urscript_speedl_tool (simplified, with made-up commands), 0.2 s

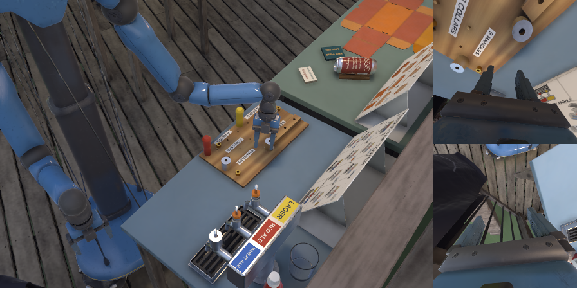R -425 1191 637, 0 100 0, 84 0 54, 94. L 137 1232 1053, -7 96 -26, 98 1 -21, 47. Base. Camera 1341, -3 76 65, 100 4 0

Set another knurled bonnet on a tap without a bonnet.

right: speedl(in_tool([0.000, 0.000, 0.000, 0.00, 0.00, 0.00]), a=5)
right: rq_move(0)
left: speedl(in_tool([0.208, 0.052, 0.019, -0.02, -0.06, -0.03]), a=5)
left: rq_move(126)
set_base([0.000, 0.000, 0.00])
